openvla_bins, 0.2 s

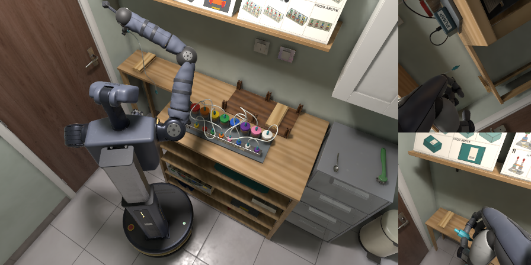R -366 -510 1330, -40 36 84, 41 -75 52, 1, tips 18 35 105, 18 57 107, 7 45 62, -10 43 56, -22 42 50. L -416 -119 1622, -55 -56 61, -83 47 -31, 15, tips 17 -26 106, 17 -68 108, 7 -44 74, -10 -40 66, -21 -39 59. Base. Camera 2204, -3 -58 -81

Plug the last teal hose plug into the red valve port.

119 148 110 126 129 124 0 128 128 128 128 128 128 128 128 128 128 128 128 128 128 128 128 128 128 128 128 128 41 128 128 128 128 128 128 128 128 128 128 128 128 128 128 128 128 128 128
